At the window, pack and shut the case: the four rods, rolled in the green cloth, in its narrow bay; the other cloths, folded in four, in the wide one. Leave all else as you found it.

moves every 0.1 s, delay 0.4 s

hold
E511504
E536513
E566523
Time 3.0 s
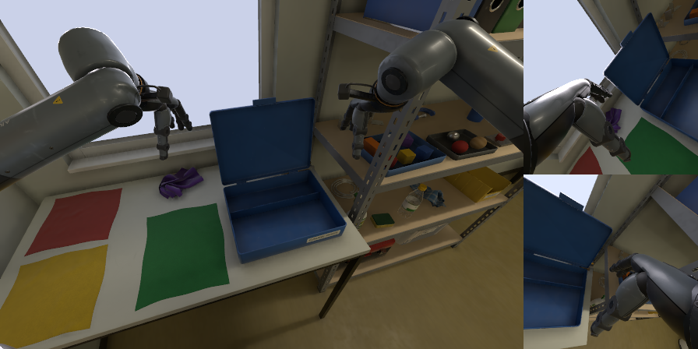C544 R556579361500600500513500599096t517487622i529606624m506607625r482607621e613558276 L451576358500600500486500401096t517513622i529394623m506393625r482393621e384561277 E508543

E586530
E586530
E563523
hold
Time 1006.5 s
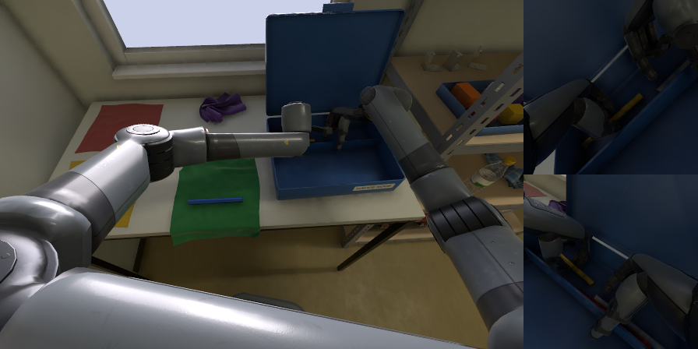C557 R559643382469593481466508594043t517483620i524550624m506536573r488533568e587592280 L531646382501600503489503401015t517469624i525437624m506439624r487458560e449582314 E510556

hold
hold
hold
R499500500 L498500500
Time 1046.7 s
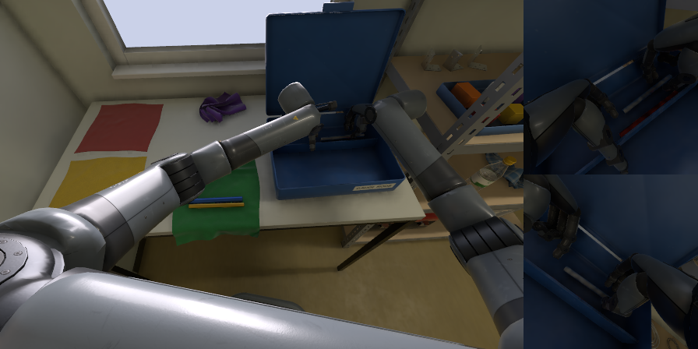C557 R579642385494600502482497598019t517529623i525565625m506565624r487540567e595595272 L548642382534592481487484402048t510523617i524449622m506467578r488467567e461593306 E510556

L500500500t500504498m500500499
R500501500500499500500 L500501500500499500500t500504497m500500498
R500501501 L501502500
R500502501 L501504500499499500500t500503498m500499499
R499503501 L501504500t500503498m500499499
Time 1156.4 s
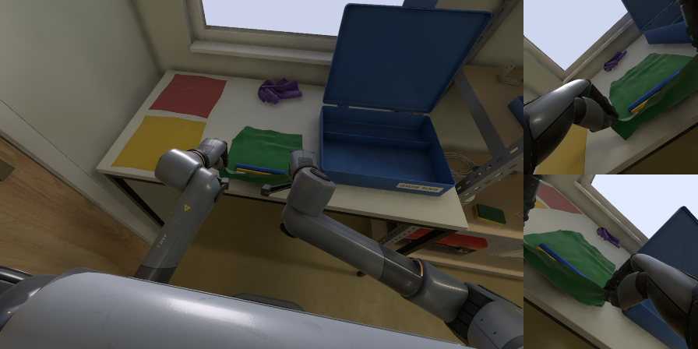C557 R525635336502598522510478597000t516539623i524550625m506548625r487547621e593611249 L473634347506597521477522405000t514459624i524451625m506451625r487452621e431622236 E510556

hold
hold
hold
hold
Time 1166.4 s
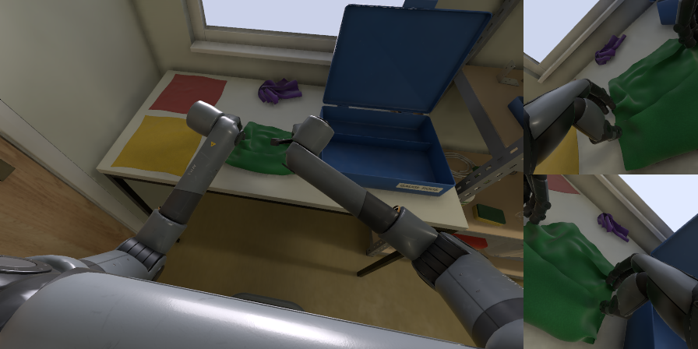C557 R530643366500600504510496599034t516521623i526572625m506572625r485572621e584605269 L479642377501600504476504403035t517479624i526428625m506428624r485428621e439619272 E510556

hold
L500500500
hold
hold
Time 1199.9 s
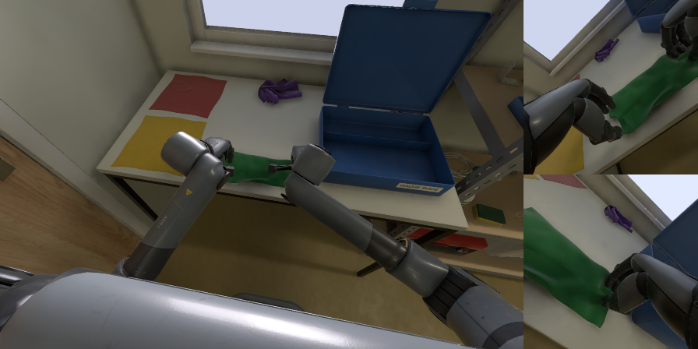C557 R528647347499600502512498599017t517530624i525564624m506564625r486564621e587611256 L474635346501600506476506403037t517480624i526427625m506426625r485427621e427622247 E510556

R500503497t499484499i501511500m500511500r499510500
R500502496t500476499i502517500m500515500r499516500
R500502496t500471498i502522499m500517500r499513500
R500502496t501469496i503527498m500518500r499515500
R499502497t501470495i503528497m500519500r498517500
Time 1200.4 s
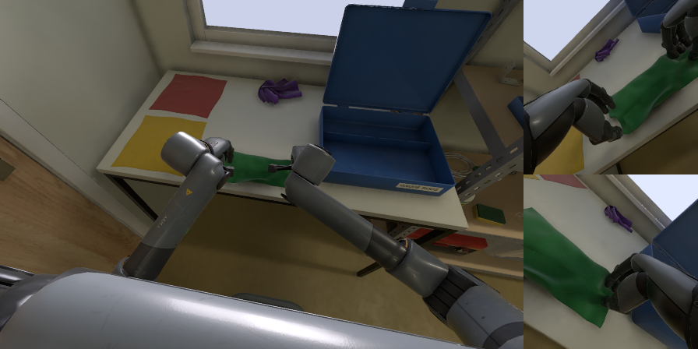C557 R528647347499600502512498599018t517530624i525564625m506565625r486565621e588611256 L474635346501600505476506403037t517480624i526427625m506426625r485427621e427622247 E510556

R499501497t501474494i502521498m500518500r498517499
R500501497t500492499i501513498m500516499r499513499
R500502497t500508503i500498501m500512499
R500502497t500514505i499493502
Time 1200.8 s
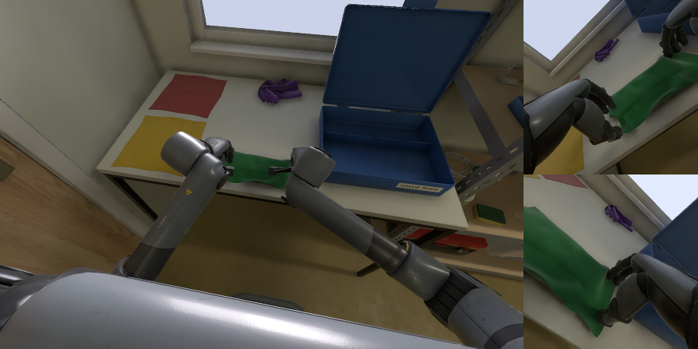C557 R528647345500600502512498599061t516505623i527583625m506581625r484580621e588612255 L474635346501600505476506403037t517480624i526427625m506426625r485427621e427622247 E510556

R499501497
R499502496m500500501
R500503496t500503501i500497501m500498500
R500503496t500503501m500495500
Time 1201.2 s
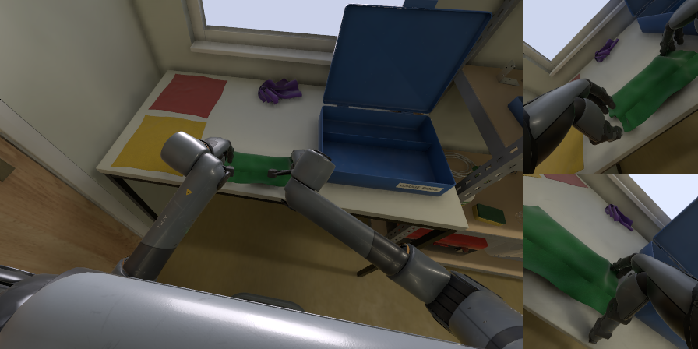C557 R528648344500600502512498599096t517482620i529608622m506604624r483600621e588612253 L474635346501600505476506403037t517480624i526427625m506426625r485427621e427622247 E510556

R500503496m500494500
R500503496i500498501m500495501
R500503496m500496501
R500503496t500498500
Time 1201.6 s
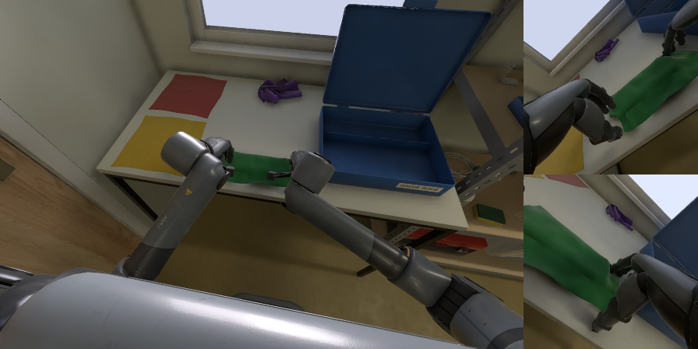C557 R528648342500600502512498599096t517491623i529603624m506608624r483600621e588612252 L474635346501600505476506403037t517480624i526427625m506426625r485427621e427622247 E510556

R500503495
R500503495t500497499
R500503496m500497501
R500503496t500497499
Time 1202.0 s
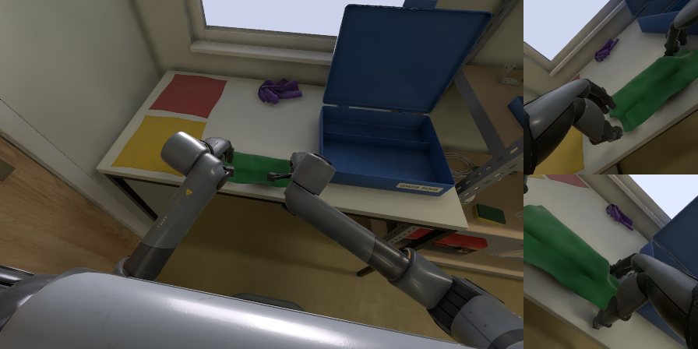C557 R528648341499600502512498599090t517495624i529601625m506602624r483600621e588613252 L474635346501600505476506403037t517480624i526427625m506426625r485427621e427622247 E510556

R500503495t500497499
R500503495t500497499m500498500
R500503495
R500503496
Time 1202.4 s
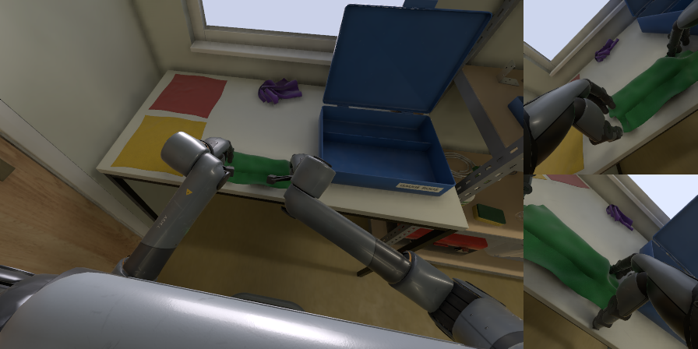C557 R527647340499600503512498599089t517494624i528600625m506601625r483600621e589613251 L474635346501600505476506403037t517480624i526427625m506426625r485427621e427622247 E510556

R500503497t501501500i500500499
Rt501503500m500499500
Rt501505501
Rt501505501
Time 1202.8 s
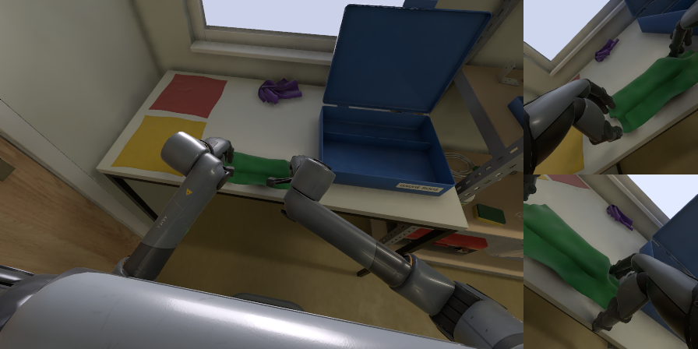C557 R527648338499600503512497599092t516491623i528600625m506600625r483600621e589613249 L474635346501600505476506403037t517480624i526427625m506426625r485427621e427622247 E510556

hold
Ri500500501
hold
Rm500498501
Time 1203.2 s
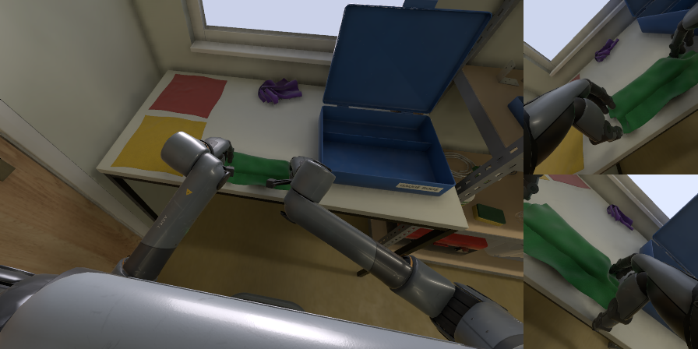C557 R527648338500600503512497599091t517493623i529600624m506601624r483600621e589613249 L474635346501600506476506403037t517480624i526427625m506426625r485427621e427622247 E510556

hold
hold
hold
hold
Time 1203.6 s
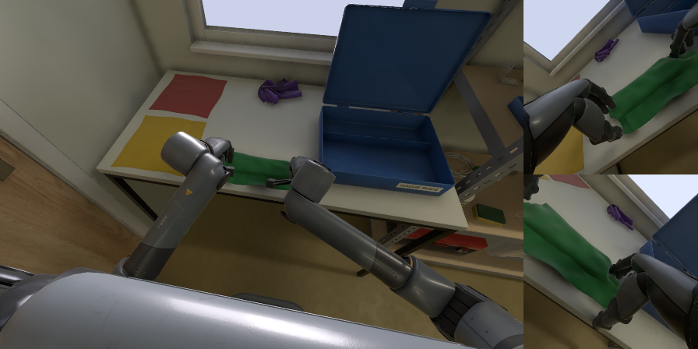C557 R527648337500600503512497599090t517495623i529601625m506601624r483600621e589613249 L474635346501600506476506403037t517480624i526427625m506426625r485427621e427622247 E510556

hold
hold
hold
hold
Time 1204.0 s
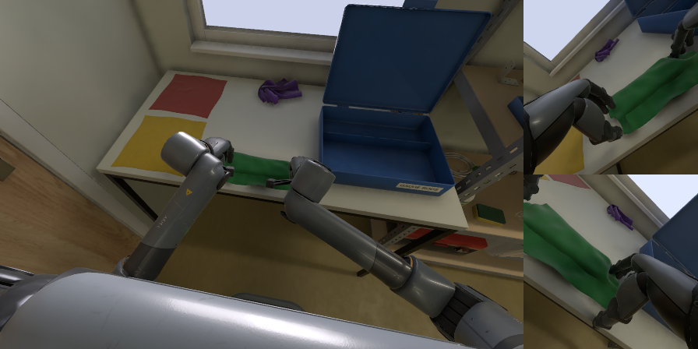C557 R527648337500600503512497599089t517495623i529601625m506601625r483600621e589613249 L474635346501600506476506403037t517480624i526427625m506426625r485427621e427622247 E510556

hold
hold
Ri500499499
hold
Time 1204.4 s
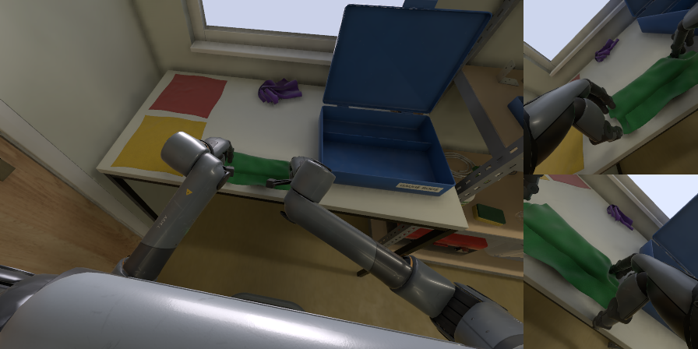C557 R527648337500600503512497599089t517495623i529601625m506601625r483600621e589613249 L474635346501600506476506403037t517480624i526427625m506426625r485427621e427622247 E510556

hold
Ri500501500
hold
hold
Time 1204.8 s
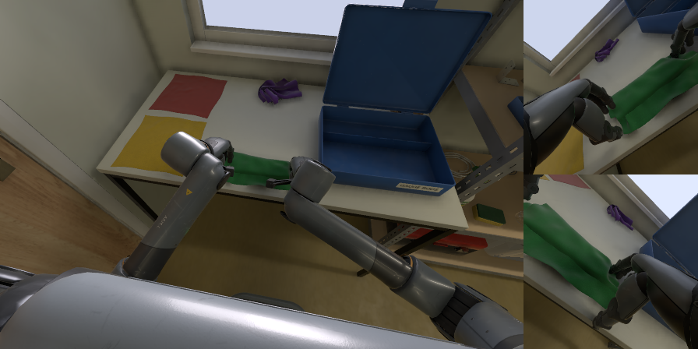C557 R527648337500600503512497599089t517495623i528600625m506601625r483600621e589613249 L474635346501600506476506403037t517480624i526427625m506426625r485427621e427622247 E510556

hold
R501501500t500505502i500496500m500497500r500497500 L500500501
R501500500t500510501i499491500m500492500r501491500 L500500503
R501497500t500512500i499487500m500488500r501487500 L500501504
R500495501t500509499i499487500m500488500r501487500 L501501505
R500492501t500508499i499487500m500488500r501487500 L501500506
R500490500t499510500i499487500m500488500r501488500 L500500507
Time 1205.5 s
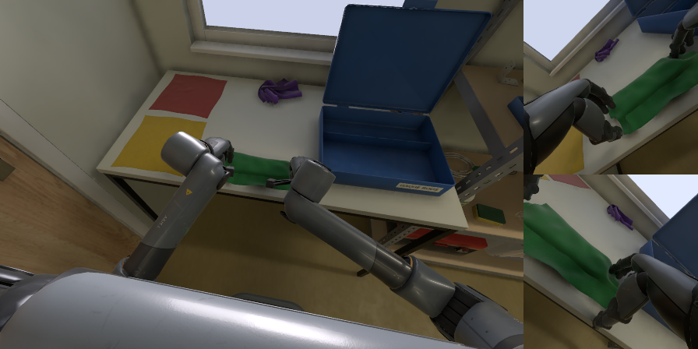C557 R527647337500600503512497599088t517496624i528600624m506601625r483600621e589613249 L474635346501600506476506403037t517480624i526427625m506426625r485427621e427622247 E510556

R500490500t499512500i499489500m500488500r501489500 L500500507
R500491500t500510500i500495500m500493500r500495500 L501501507499499500500
R500492502t500502500i500497500m500495500r500496500 L501503506
R500494505500501500500t500502500i500498500m500497500 L500503506499498501500
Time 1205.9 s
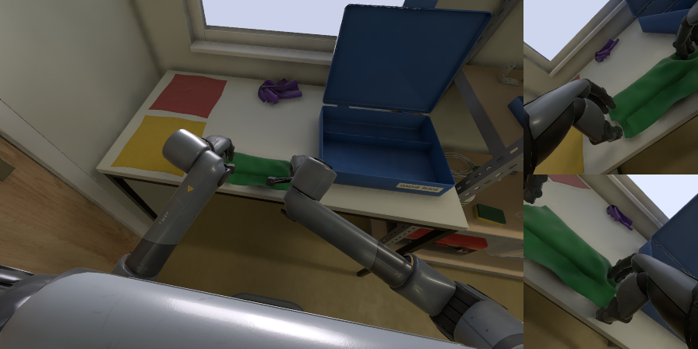C557 R527645337500600502512498599061t517507624i527584624m506587625r484585621e589613250 L475635348501600505476506403037t517480624i526427625m506426625r485427621e427622249 E510556

R500496507500501499500m500499500 L500503506499498501500
R500498509500501499500t501510498i500494499m500497499 L501504506499498500500
R500499509t500501500i500499500m500499500 L500504505500498500500
R500500509500501500500t500507499i500496500m500497500 L500504505500498500500
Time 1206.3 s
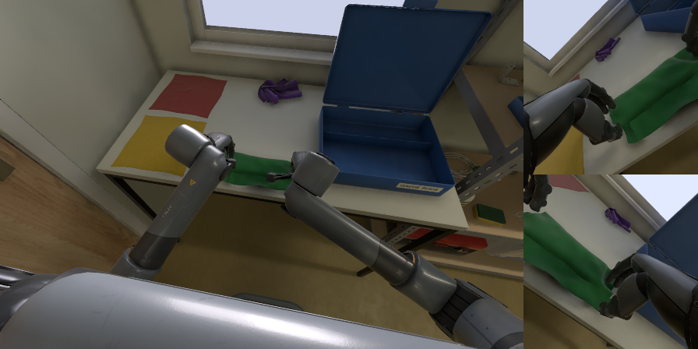C557 R527642337500600502512498599040t517518624i526575625m506576625r485575621e589613251 L475636351501600504477505403037t517480624i526427625m506426625r485427621e428622252 E510556

R501500509500502500500t500497501i500503501m500500501 L501504505500498500500
R501501509 L501504506500498500500
R500502508m500501500 L500504505
R499503506501501500500t500498500i500501500 L500504504500499500500
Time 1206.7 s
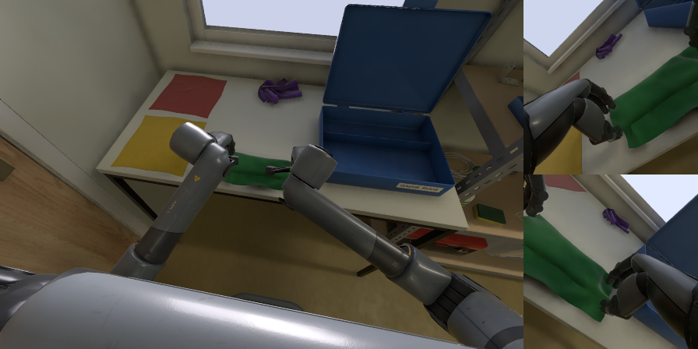C557 R527640341501600502513498599031t517524623i526570624m506573624r485573621e587612254 L475638353500600503480503402037t517480624i526427625m506426625r485427621e430622254 E510556

R499502504 L500503503
R500502503 L501501502500499500500
hold
hold
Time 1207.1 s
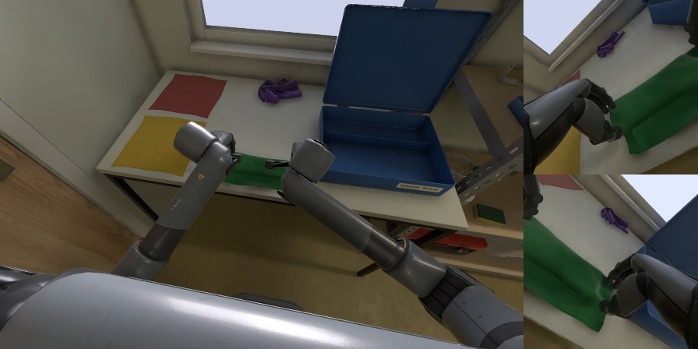C557 R528641345501600502515498599035t517521624i526573625m506573625r485573621e586612256 L475639356500600503483503402037t517480624i526427625m506426625r485427621e431622256 E510556

R500500500
hold
hold
R500501500 L500502500
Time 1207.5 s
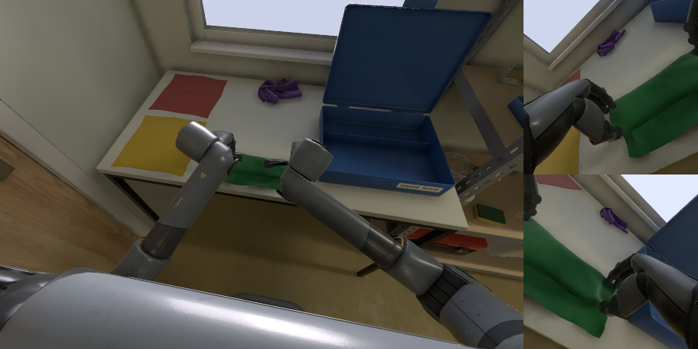C557 R527642346501600503516497599036t517520624i526573625m506573625r485573621e585612257 L475640357500600503484503401037t517480624i526427625m506426625r485427621e431622256 E510556

R500503500 L500504500
R500505501 L499507499501500500500
R500507501 L499508499
R499508501 L500509499
R499507501 L500509500
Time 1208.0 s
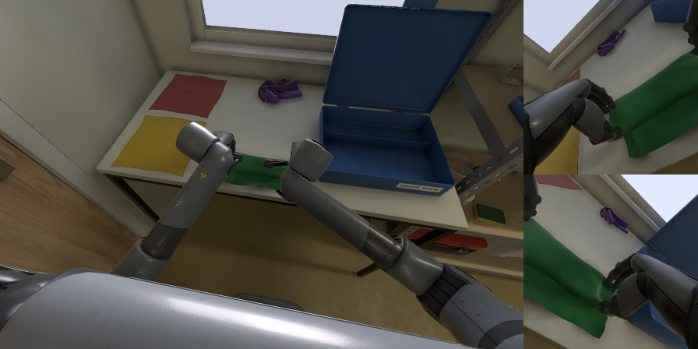C557 R527642346501600503516497599036t517520624i526573625m506573625r485573621e585612257 L475641357500600503484503401037t517480624i526427625m506426625r485427621e431622256 E510556

R500505501 L500507500
R500504500 L500504500
hold
R500501500
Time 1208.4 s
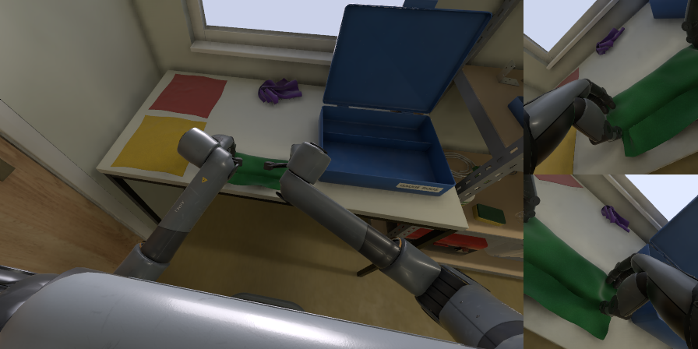C557 R527645347501600503516497599036t517520624i526573625m506573625r485573621e585612256 L475644357500600504484504401037t517480624i526427625m506426625r485427621e431622255 E510556

hold
hold
hold
L500501500
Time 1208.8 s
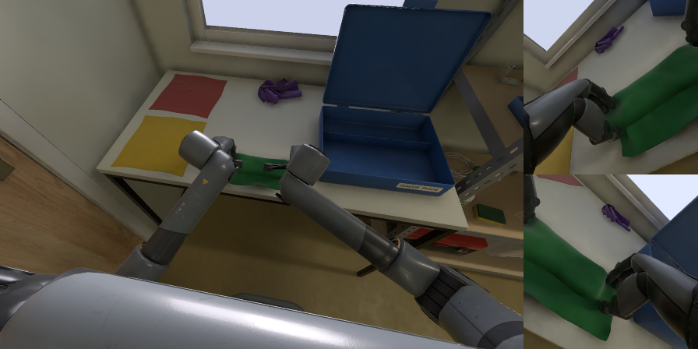C557 R527647347501600503516497599036t517520624i526573625m506573625r485573621e584613256 L475646357500600504484504401037t517480624i526427625m506426625r485427621e431622254 E510556

R500502500 L500502500
R500503500 Li500501500
R500504500
R500505500 L500502500
hold
L500503501
R501504500
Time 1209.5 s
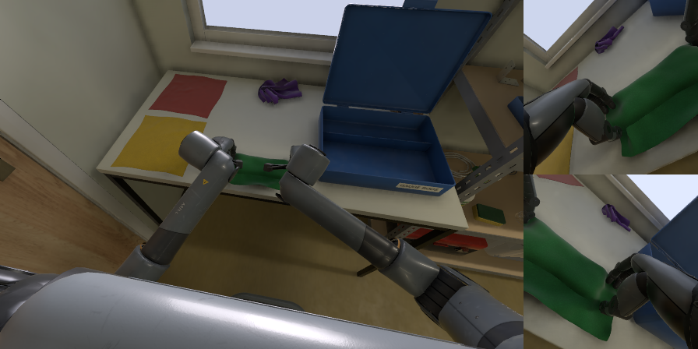C557 R527647347501600503516497599036t517520623i526573625m506573625r485573621e584613256 L475646357500600504484504401036t517479624i526427625m506426625r485427621e431622254 E510556

hold
hold
hold
hold
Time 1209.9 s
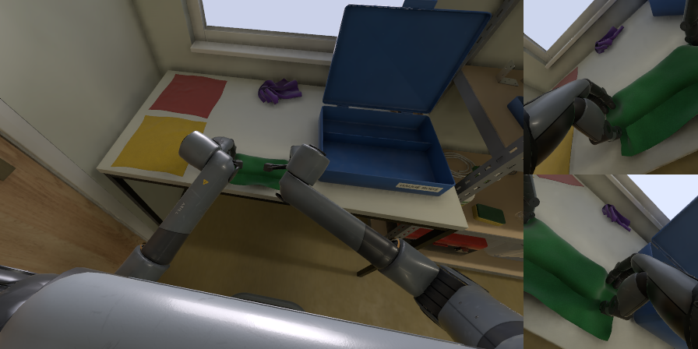C557 R527647348500600503516497599035t517521623i526573625m506573625r485573621e584613257 L475646357500600504484504401036t517479624i526427625m506426625r485427621e431622254 E510556

Li500499500
Lt500500499
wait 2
Rt500499501
Rt500503501i500496500m500496500r500497500 Lt500498501i500504500m500504500r500504500
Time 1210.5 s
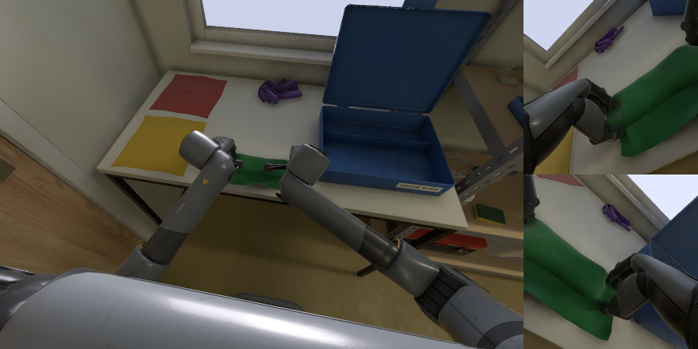C557 R527647348500600503516497599035t517521623i526573625m506573625r485573621e584613256 L475646357500600504484504401036t517479624i526427625m506426625r485427621e431622255 E510556

R500504501t500505500i499494500m500495500r500495500 Lt500497501i500505500m500505500r500505500
Rt500506500m500495500 Lt500496501
Rt500506500i499494500m500495500r500496500 Lt500495500i500505500m500505500r500505500
Rt500505500i499494500m500495500r500496500 L500503501t500494500i500505500m500505500r500505500
